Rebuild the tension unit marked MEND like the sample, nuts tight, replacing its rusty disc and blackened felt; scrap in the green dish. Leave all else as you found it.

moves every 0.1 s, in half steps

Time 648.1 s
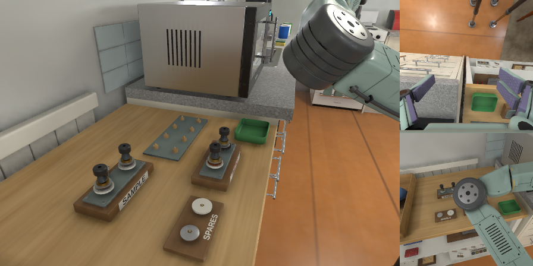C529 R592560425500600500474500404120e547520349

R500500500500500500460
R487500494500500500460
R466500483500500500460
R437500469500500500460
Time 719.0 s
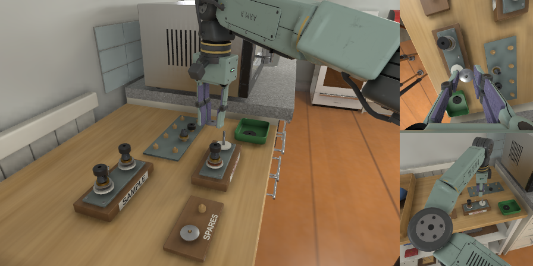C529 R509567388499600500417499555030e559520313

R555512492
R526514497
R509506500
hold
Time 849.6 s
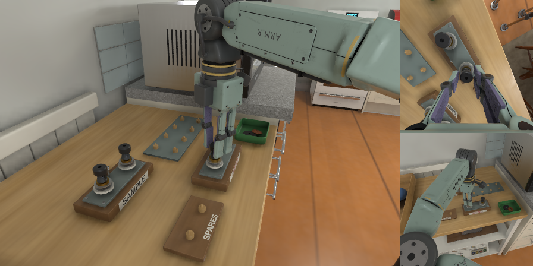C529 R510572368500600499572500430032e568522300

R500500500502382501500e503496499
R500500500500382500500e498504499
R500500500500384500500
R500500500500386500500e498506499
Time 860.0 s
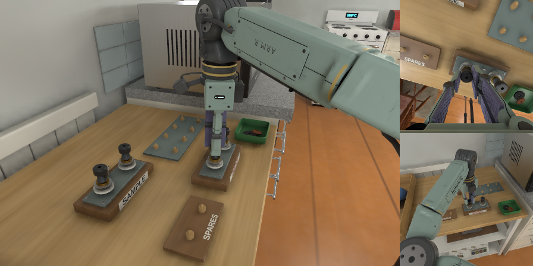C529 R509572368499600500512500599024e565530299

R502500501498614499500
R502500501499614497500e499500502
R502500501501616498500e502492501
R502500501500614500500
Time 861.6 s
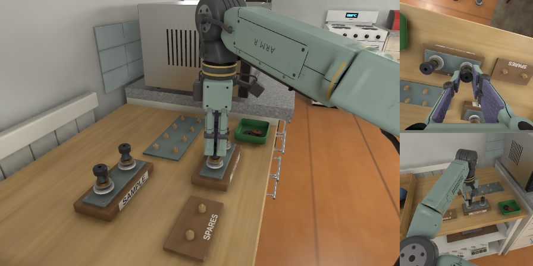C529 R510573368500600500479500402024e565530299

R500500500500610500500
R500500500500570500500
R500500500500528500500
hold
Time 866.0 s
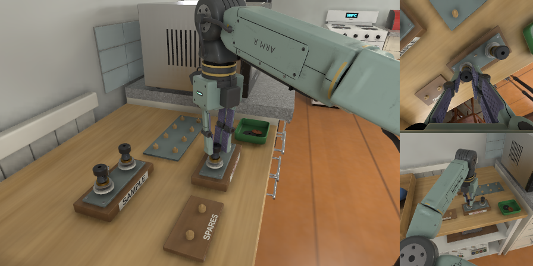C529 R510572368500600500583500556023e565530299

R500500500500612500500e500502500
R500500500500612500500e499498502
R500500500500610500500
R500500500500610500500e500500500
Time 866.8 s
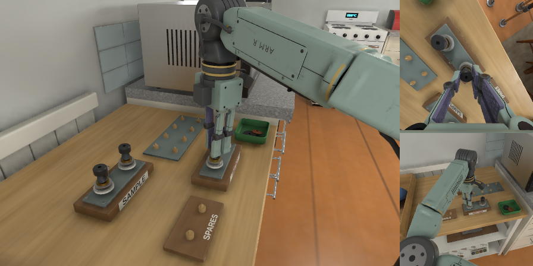C529 R510572368500600500556500417023e564531299

R502500501500570500500
R502500501500564500500
R500500500500478500500
hold
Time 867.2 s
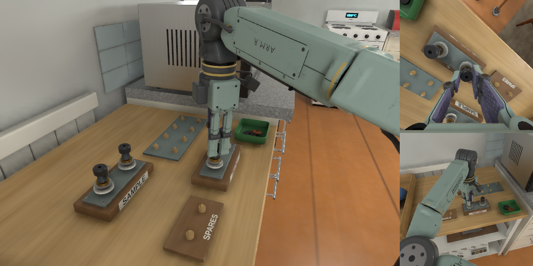C529 R509572368500600500531500405024e565530299

hold
hold
hold
R500500500500500500500
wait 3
R500500500500500500517
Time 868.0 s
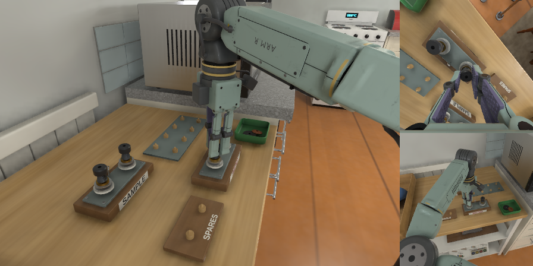C529 R509572368500600500542500409023e565529299

hold
hold
hold
hold
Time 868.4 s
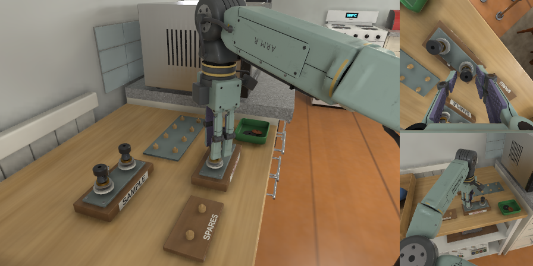C529 R509572368500600500542500409040e565529299

hold
R500492500500498500500
R502472501
R504450502500498500540
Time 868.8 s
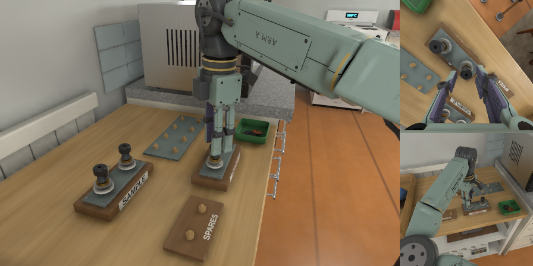C529 R510569368499600500543500410041e565528299

R509432500
R515424496
R527426491
R540436487
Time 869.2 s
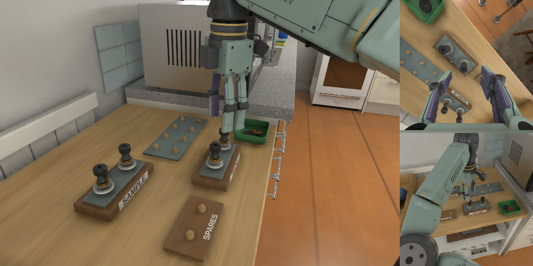C529 R514554367499600500543500410066e567521300

R555450485
R560462483
R555478485
R539490488
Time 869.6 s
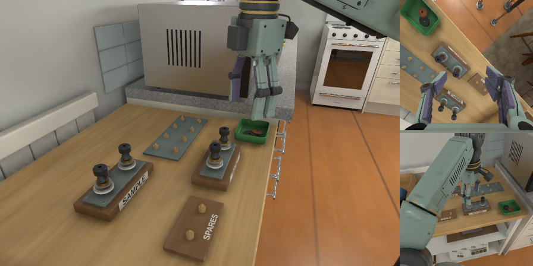C529 R524547364499600500543500410080e574518296

R521496493
hold
hold
R499502502
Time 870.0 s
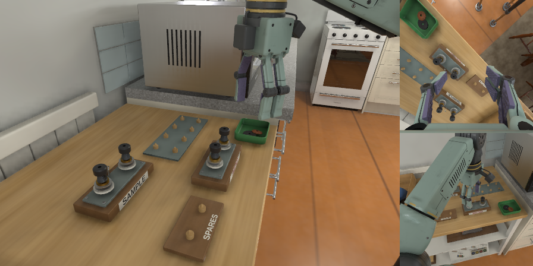C529 R526547363499600500543500410080e576518294

hold
hold
hold
hold
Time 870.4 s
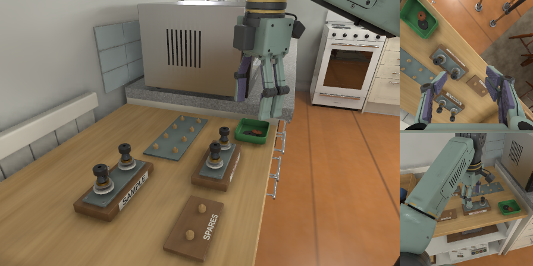C529 R526547364500600500543500410081e576518295

hold
hold
hold
hold
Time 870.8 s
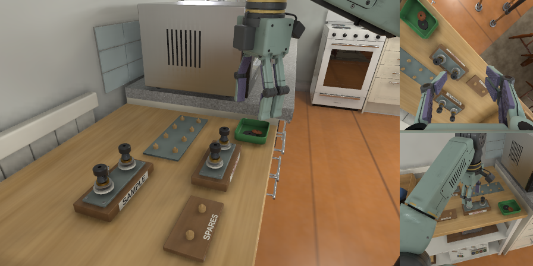C529 R526547364500600500543500410081e575518295

done
